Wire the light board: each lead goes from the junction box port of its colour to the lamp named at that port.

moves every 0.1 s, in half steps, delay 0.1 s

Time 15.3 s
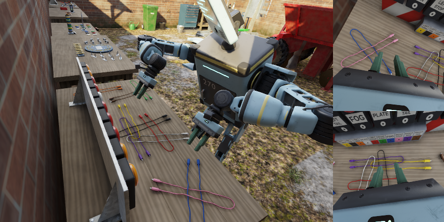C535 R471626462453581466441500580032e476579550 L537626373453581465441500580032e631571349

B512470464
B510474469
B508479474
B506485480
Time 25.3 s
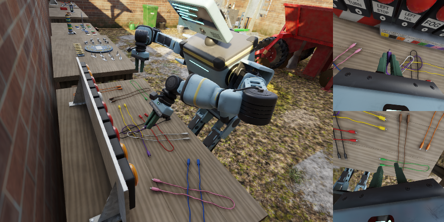C535 R469618528495600493420500560032e485576605 L493625396451583474453500588012e579568362

L499500502 B500487500
B500484500
B500481500
B500478500
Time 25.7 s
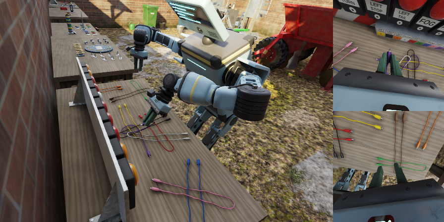C535 R466618533495600493420500560032e483576610 L491625402451583473453500588012e577568367

B500475500
B500472500
B500469500
B500467500
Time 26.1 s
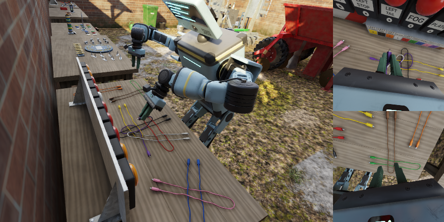C535 R460618543495600493420500560032e478576620 L485625412451583473453500588012e572568376

B499466500
B499465500
B500463500
B500462500
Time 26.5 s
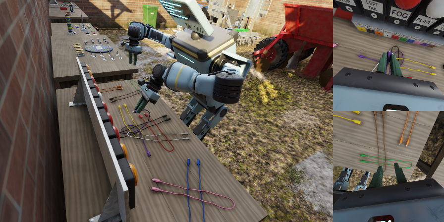C535 R453618557495600493420500560032e471576633 L478625426451583473453500588012e565568390

B500462500
B500463500
B500463500
B500463500
